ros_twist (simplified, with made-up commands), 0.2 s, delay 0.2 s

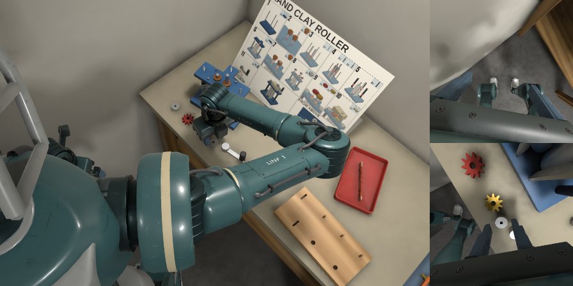R 373 -318 41, 0 0 -100, 46 -89 0, 39. L 295 62 21, 17 -3 -99, -21 -98 -1, 110. Base. Camera -110 -255 981, 44 -6 -89, -8 -100 3

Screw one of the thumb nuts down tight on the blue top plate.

right_twist: {linear: {x: -0.001, y: 0.001, z: -0.007}, angular: {x: 0.00, y: 0.00, z: 0.00}}
right_gripper: {position: 0.039}
left_twist: {linear: {x: 0.000, y: 0.000, z: 0.000}, angular: {x: 0.00, y: 0.00, z: 0.00}}
left_gripper: {position: 0.110}
cmd_vel: {linear: {x: 0.000, y: 0.000}, angular: {z: 0.00}}
